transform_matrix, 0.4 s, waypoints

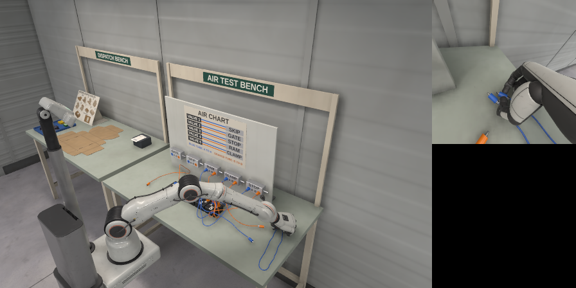R 768 -454 848, 26 27 -93, 71 -70 0, 0, tips 24 51 154, 27 80 157, 9 64 90, -14 60 80, -31 59 72. Base. Camera -430 -1017 2063, 67 58 -46, 65 -76 -2
matrix: 0.651 0.713 0.260 0.768 0.660 -0.701 0.270 -0.454 0.374 -0.004 -0.927 0.848; gripper: 0.000; thumb: 0.024 0.051 0.154; index: 0.027 0.080 0.157; middle: 0.009 0.064 0.090; ring: -0.014 0.060 0.080; little: -0.031 0.059 0.072
base: 0.000 0.000 0.000

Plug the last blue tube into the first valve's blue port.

matrix: 0.651 0.714 0.259 0.768 0.661 -0.700 0.270 -0.453 0.375 -0.004 -0.927 0.862; thumb: 0.027 0.072 0.144; index: 0.030 0.060 0.145; ring: -0.014 0.060 0.079; little: -0.030 0.059 0.072
